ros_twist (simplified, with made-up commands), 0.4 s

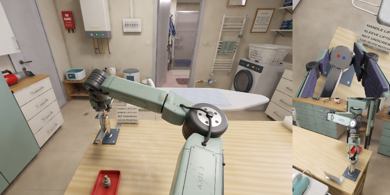R 827 233 192, 59 22 -78, 36 -93 0, 44. Camera 248 2 547, 89 2 -45, 2 -100 0

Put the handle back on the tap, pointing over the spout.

twist: {linear: {x: -0.001, y: 0.000, z: -0.018}, angular: {x: 0.00, y: 0.00, z: -0.02}}
gripper: {position: 0.035}
